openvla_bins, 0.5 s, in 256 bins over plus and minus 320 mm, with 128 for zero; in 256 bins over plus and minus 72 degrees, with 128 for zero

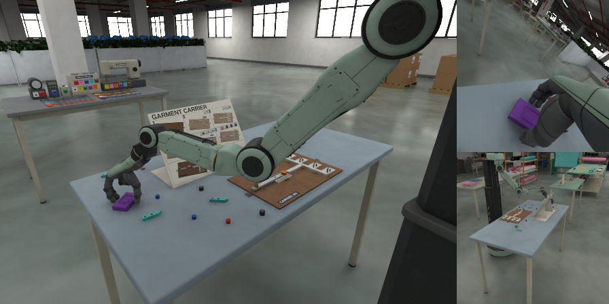R -357 159 930, 0 92 40, -98 -7 18, 63, tips 19 15 149, 31 97 150, 8 97 150, -13 48 80. Base. Camera 1387, 0 -92 -40

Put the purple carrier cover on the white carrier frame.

128 129 128 128 128 128 117 128 131 128 128 126 128 128 126 128 128 128 128 128 128 128
